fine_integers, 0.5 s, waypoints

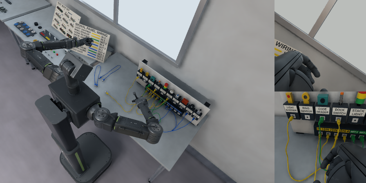R 460 -156 191, -12 62 -78, 96 -15 -26, 14, tips 14 21 90, 14 58 91, 6 36 63, -8 34 55, -18 33 50. L 507 402 389, 55 -79 -26, -82 -57 0, 15, tips 14 -21 90, 14 -59 92, 5 -37 62, -9 -34 55, -18 -33 50. Base. Camera -236 -605 1390, 51 33 -79, 67 -74 13
45978,-15612,19133,-19739,-15523,-4087,1363,1401,2088,9015,1412,5804,9140,551,3619,6284,-838,3378,5515,-1788,3262,4984,50689,40240,38924,18863,-9846,14411,1455,1436,-2067,9018,1398,-5861,9182,537,-3703,6208,-867,-3363,5522,-1794,-3304,4989,0,0,0

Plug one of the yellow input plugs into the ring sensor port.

45983,-15504,19154,-19744,-15526,-4084,1379,1397,2006,9021,1379,5840,9212,550,3614,6282,-840,3381,5529,-1767,3263,4985,50694,40378,38881,18862,-9846,14411,1426,1434,-2010,9067,1391,-5854,9143,536,-3703,6200,-878,-3361,5499,-1731,-3338,4942,-306,14051,-1
